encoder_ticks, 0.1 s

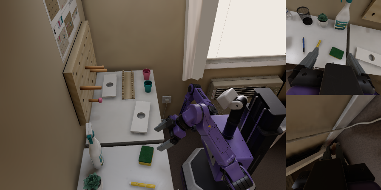R joints 121 85 -14 104 -42 59 45, 315 -600 145, 59 -51 -63, -51 36 -78, 18. L joints 159 27 76 63 -29 -119 75, 491 186 953, 71 0 -71, 0 -100 0, 94. Torso joints 195. Base. Camera 587 749 1723, -4 -74 -67, -100 7 -2
3422,3012,1887,3227,1573,2723,2560,18,3855,2351,2908,2761,1716,690,2901,94,195,0,0,2048

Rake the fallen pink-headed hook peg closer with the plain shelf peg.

3496,3171,1948,3162,1628,2623,2400,0,3855,2348,2909,2756,1717,688,2900,94,193,0,0,2048
